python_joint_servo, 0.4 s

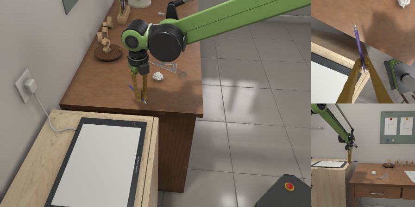R joints -34 46 118 0 90 41, 759 485 114, -2 0 -100, -11 -99 0, 4. Torso joints 171. Camera 192 881 755, 55 -46 -70, -64 -77 0
arm.servo_j([-0.595, 0.801, 2.057, 0.003, 1.577, 0.710])
arm.gripper.move(0.004)
torso.move(0.171)

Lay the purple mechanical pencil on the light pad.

arm.servo_j([-0.675, 0.824, 1.999, 0.000, 1.600, 0.244])
arm.gripper.move(0.000)
